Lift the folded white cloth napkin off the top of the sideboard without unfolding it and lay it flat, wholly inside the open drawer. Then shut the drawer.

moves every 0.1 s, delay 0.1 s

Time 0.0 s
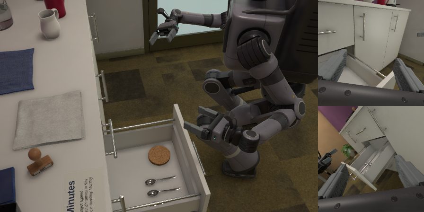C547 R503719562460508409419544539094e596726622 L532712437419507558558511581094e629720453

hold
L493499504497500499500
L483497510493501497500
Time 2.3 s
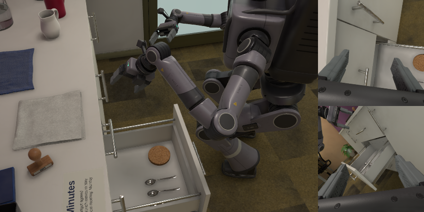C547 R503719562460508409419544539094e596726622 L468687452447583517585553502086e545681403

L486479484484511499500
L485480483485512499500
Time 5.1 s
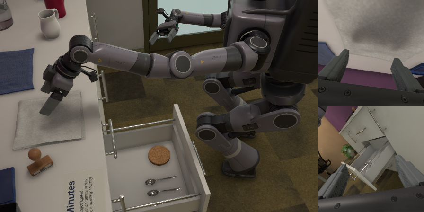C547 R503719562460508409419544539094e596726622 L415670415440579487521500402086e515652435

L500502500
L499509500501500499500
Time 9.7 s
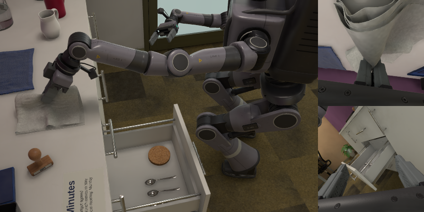C547 R503719562460508409419544539094e596726622 L415668419441580485521497402008e514650437

L516460493496500501500
L517462493497500501500
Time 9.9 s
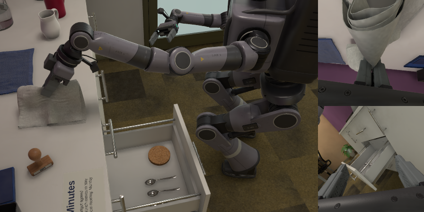C547 R503719562460508409419544539094e596726622 L419657417441578482521493402008e515648435

L516465494497500501500
L514472495497500501500
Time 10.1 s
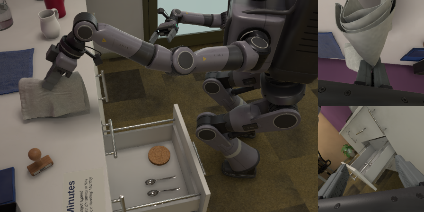C547 R503719562460508409419544539094e596726622 L423650416440577480521492403008e517646434

L508484497
L503494499
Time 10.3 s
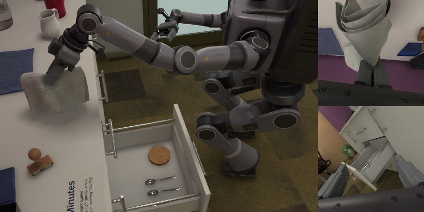C547 R503719562460508409419544539094e596726622 L424648415440577480521491403008e517645433

hold
hold
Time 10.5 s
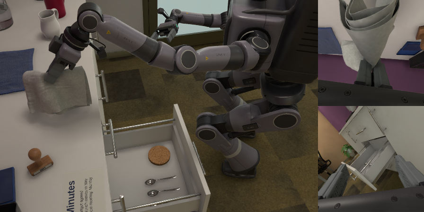C547 R503719562460508409419544539094e596726622 L424647415440577480521491403008e517644433

hold
hold
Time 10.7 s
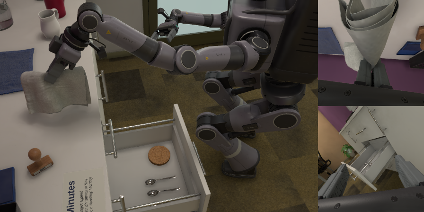C547 R503719562460508409419544539094e596726622 L424647415440577480521491403008e517644433

hold
hold
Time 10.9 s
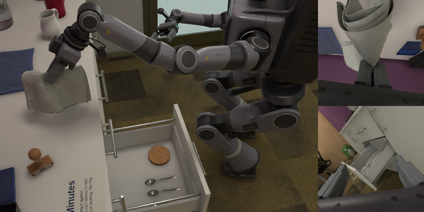C547 R503719562460508409419544539094e596726622 L424647415440577480521491403008e517644433

hold
hold
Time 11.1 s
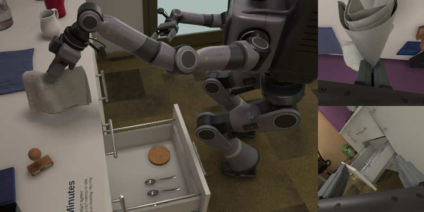C547 R503719562460508409419544539094e596726622 L424647415440577480521491403008e517644433

hold
hold
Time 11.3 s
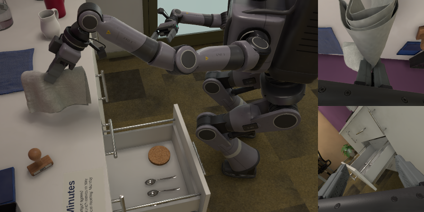C547 R503719562460508409419544539094e596726622 L424647415440577480521491403008e517644433

hold
hold
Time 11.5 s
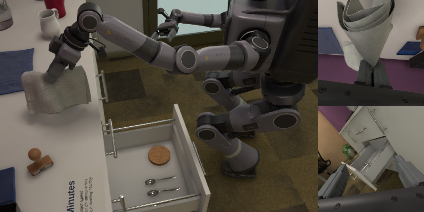C547 R503719562460508409419544539094e596726622 L424647415440577480521491403008e517644433

hold
hold
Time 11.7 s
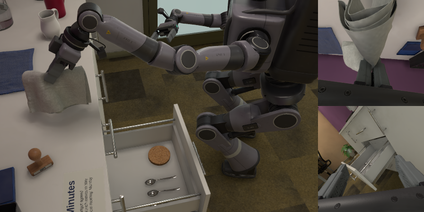C547 R503719562460508409419544539094e596726622 L424647415440577480521491403008e517644433

L515500502
L532500503e514524464
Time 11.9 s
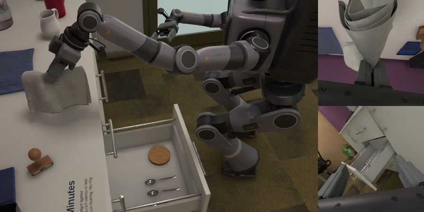C547 R503719562460508409419544539094e596726622 L428647416440577479521490403008e518647430

L547500502
L554500504501501499500
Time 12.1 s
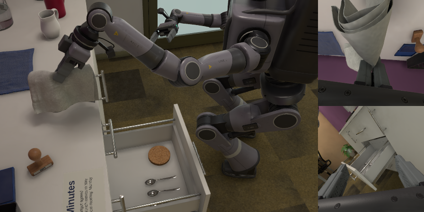C547 R503719562460508409419544539094e596726622 L435647416439577479521490403008e522652421

L558501504501501498500
L560501503
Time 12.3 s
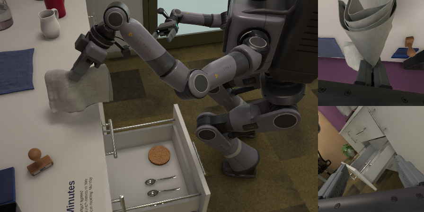C547 R503719562460508409419544539094e596726622 L450647417440577480520490403008e528657414

L559504504501501498500
L558509503
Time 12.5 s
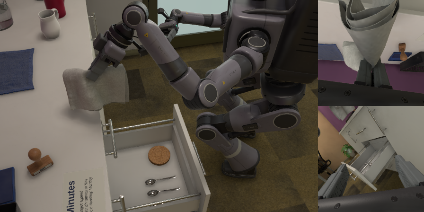C547 R503719562460508408419544539094e596726622 L462648417440578480519490402008e535659407

L554519502501500498500
L549530500501500498500
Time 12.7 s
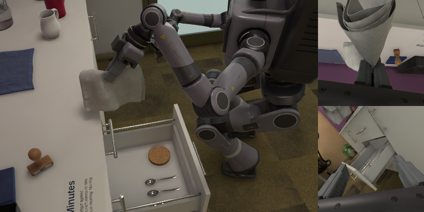C547 R503719562460508408419544539094e596726622 L473652417441578480520490402008e543661401

L541541499
L533548499500501498500
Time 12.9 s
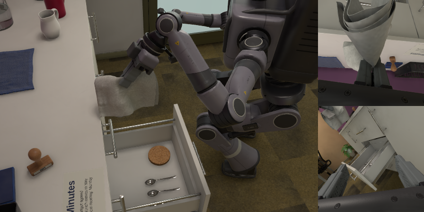C547 R503719562460508408419544539094e596726622 L479658417441578480520490403008e557661394

L523553499e565481484
L517557497501500499500
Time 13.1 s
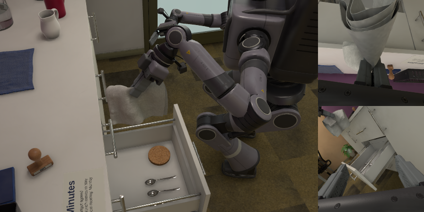C547 R503719562460508409419544539094e596726622 L485672417442578480519489403008e571656391

L511558496
L507558496501500499500
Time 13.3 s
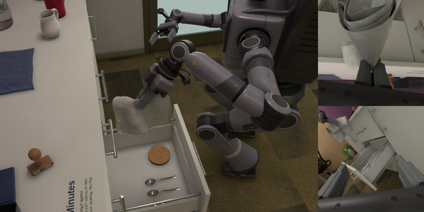C547 R503719562460508409419544539094e596726622 L487681416442578479520489403008e579653390

L503558497
L501557497501500500500
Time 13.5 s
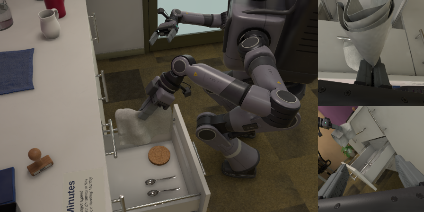C547 R503719562460508409419544539094e596726622 L487697415442579480520490403008e582651391

L500557497
L500557496
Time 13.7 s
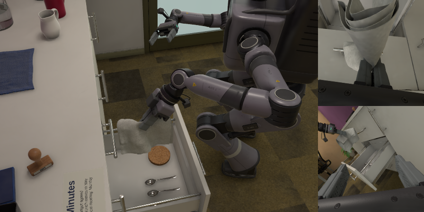C547 R503719562460508409419544539094e596726622 L487705414442579480521490403008e582651391

L500557496
L500557496501500500500
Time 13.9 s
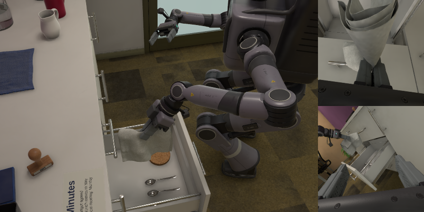C547 R503719562460508409419544539094e596726622 L487721413442579480521490403008e579652391

L499556496
L497556495
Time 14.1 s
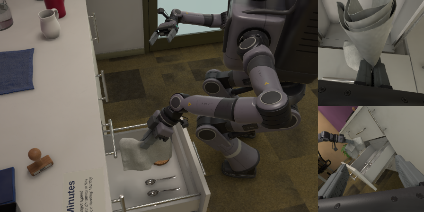C547 R503719562460508409419544539094e596726622 L487730412442579480521491403008e575654390

L492552493500500501500
L487547490501500502500
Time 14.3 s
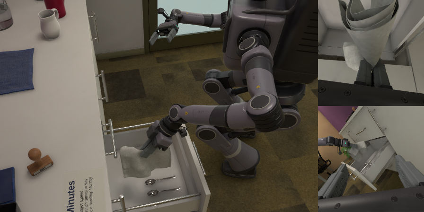C547 R503719562460508409419544539094e596726622 L485743410441578480521491403008e570658391

L480541487501500502500
L473536484501500502500
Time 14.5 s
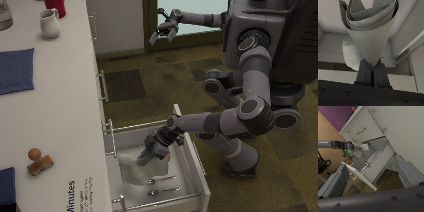C547 R503719562460508409419544539094e596726622 L481750408440578481521492403008e565663392

L468533485502500502500
L466532487502500503500
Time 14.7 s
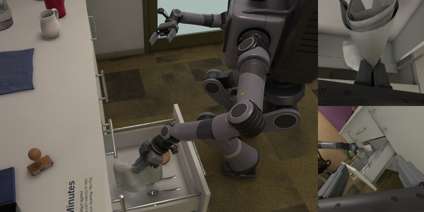C547 R503719562460508409419544539094e596726622 L475757405439577482522494403008e560668393

L470532495503500502500
L475532504504500501500
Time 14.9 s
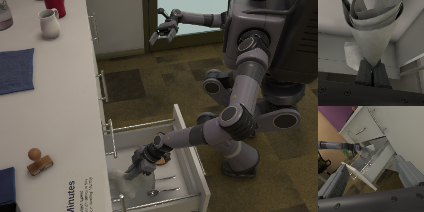C547 R503719562460508409419544539094e596726622 L467766403437576484522497402008e555674396

L480530515505500500500e476522516
L484528523506500499500
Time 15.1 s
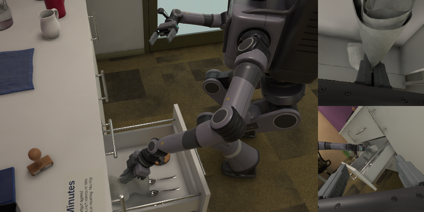C547 R503719562460508409419544539094e596726622 L463772407438577487521501402008e550679399

L486522529505500499500
L488518532504500500500
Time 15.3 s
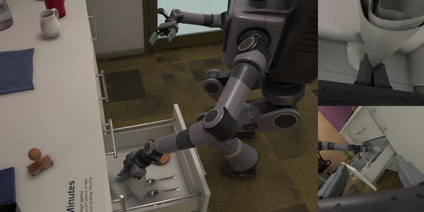C547 R503719562460508409419544539094e596726622 L461777413438578490522504402008e545683403

L489513535504500500500
L490510536504500500500
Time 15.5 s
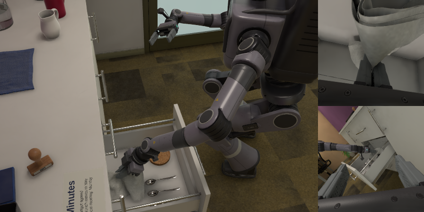C547 R503719562460508409419544539094e596726622 L459779419438578491522506403008e543687406

L490509536504500500500
L490511534503500499500
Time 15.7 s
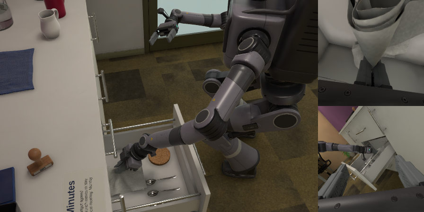C547 R503719562460508409419544539094e596726622 L457781427438578494521509403008e541689409

L492515525
L495519514500501499500
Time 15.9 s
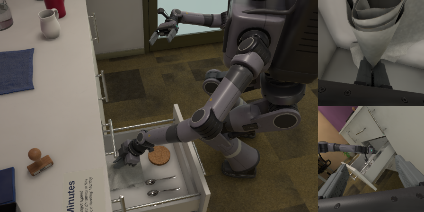C547 R503719562460508409419544539094e596726622 L455784433439579494522510403008e538693413

L499522501498501499500
L500520494497500498500
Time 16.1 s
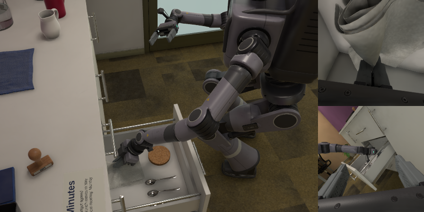C547 R503719562460508409419544539094e596726622 L455790433440579493521508403008e537696416

L501517491497500498500
L501513493498500499500
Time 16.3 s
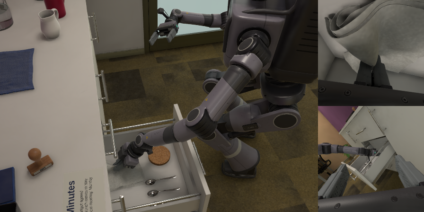C547 R503719562460508409419544539094e596726622 L455793431441580492521506402008e536697418

L501508496
hold
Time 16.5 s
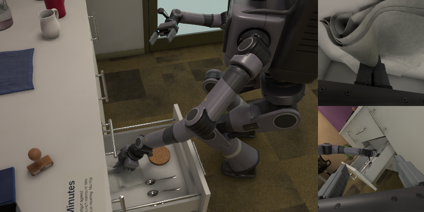C547 R503719562460508409419544539094e596726622 L455794431441580492521506402008e536699419

L501502499
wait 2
L501502498499500500520
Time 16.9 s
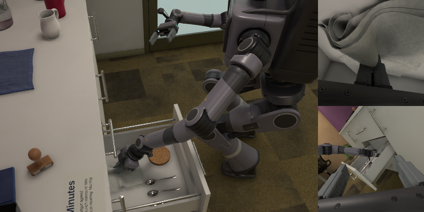C547 R503719562460508409419544539094e596726622 L455794431441580492521506402008e536699419

L502502495
L503502490500500499537
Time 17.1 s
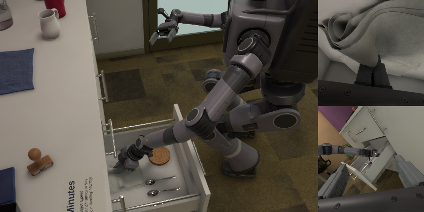C547 R503719562460508409419544539094e596726622 L455794430440580491521505402037e536699418

L503501488
L503502487500500500511
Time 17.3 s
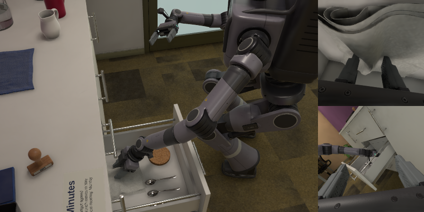C547 R503719562460508409419544539094e596726622 L456794428441580492521505402045e537698418

L503503487
L504503488
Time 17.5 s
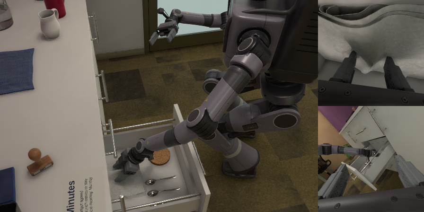C547 R503719562460508409419544539094e596726622 L456794425440580491521505402056e537698417

L503504492
L502504496
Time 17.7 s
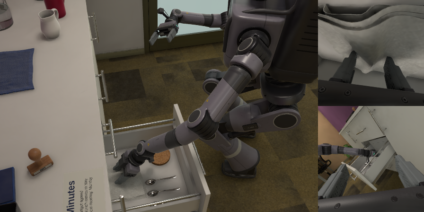C547 R503719562460508409419544539094e596726622 L456794423440580491521505402056e538698416

hold
L502504499500500499520
L502504497
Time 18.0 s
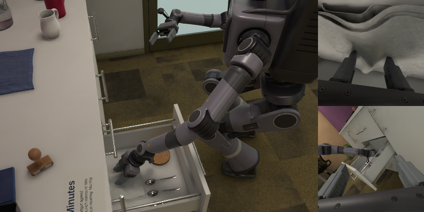C547 R503719562460508409419544539094e596726622 L456794423440580491521505402056e538698416

L502504496500500499538
L503504494
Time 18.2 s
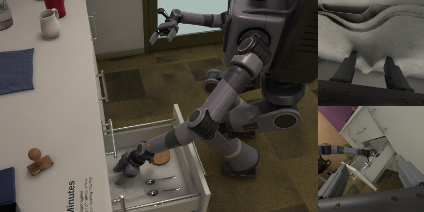C547 R503719562460508409419544539094e596726622 L456794423441580491521504402057e538697416

L503504494
hold
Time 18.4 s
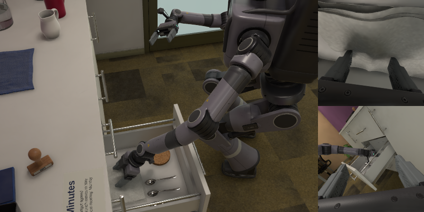C547 R503719562460508409419544539094e596726622 L457794422441580490521504402094e538697416

hold
L502504499
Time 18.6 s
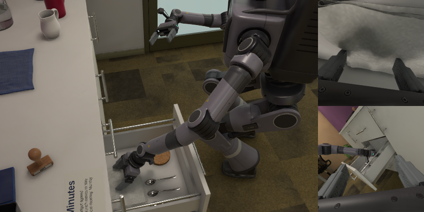C547 R503719562460508409419544539094e596726622 L457794421441580490521503402093e538697416

hold
hold
L503493500
